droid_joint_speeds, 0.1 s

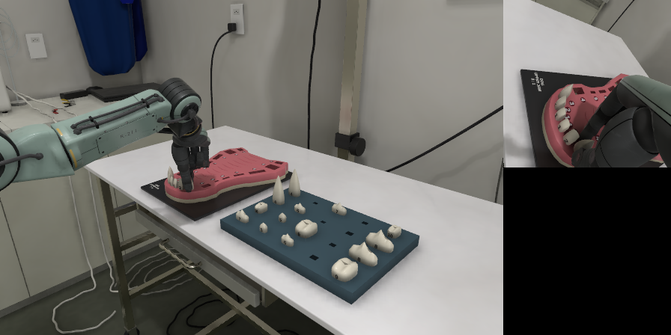R joints -8 -7 108 28 -76 -49, 459 161 822, 0 0 -100, 55 83 0, 3, tips 20 40 149, 21 71 151, 8 54 78, -13 51 69. Torso joints 717. Camera 138 -660 1209, 48 79 -38, 85 -53 -3

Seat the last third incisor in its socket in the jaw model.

[0.00, 0.00, 0.00, 0.00, 0.00, 0.00, 0.96, -0.002, -0.012, 0.000, -0.001, 0.010, 0.000, 0.000, 0.000, 0.000, 0.000, 0.000, 0.000, 0.000]
